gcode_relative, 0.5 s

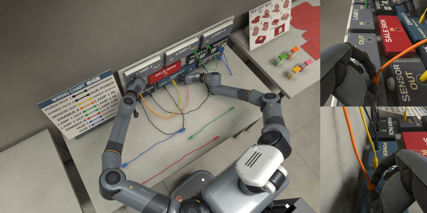R 710 -307 43, 80 -3 -61, 21 95 23, 0, tips 17 34 108, 25 55 110, 6 45 63, -14 43 56. L 741 23 258, 77 -10 -63, -4 98 -21, 0, tips 17 -35 108, 25 -57 110, 6 -45 63, -14 -43 56. Base. Camera 162 286 1279, 34 -26 -90, -60 -80 0

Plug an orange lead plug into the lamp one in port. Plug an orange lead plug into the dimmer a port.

T1 G91 G1 X4.1 Y-0.8 Z0.1
T1 M100 (thumb) 2.1 9.0 -6.8
T1 M100 (index) 0.0 -8.1 -8.0
T2 G91 G1 X4.1 Y0.1 Z-0.5
T2 M100 (thumb) 0.2 -2.3 -2.4
T2 M100 (index) 0.0 2.3 -1.4
